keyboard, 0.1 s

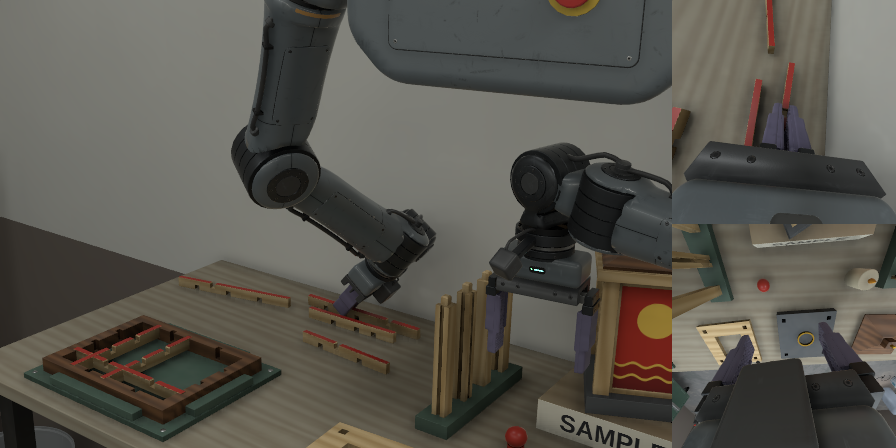R 237 483 999, 0 100 0, 86 0 -51, 94. L 18 638 1497, -47 75 46, 62 -9 78, 9. Base. Camera 660, 0 31 95, 100 0 0

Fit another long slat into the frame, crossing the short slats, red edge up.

L> x8
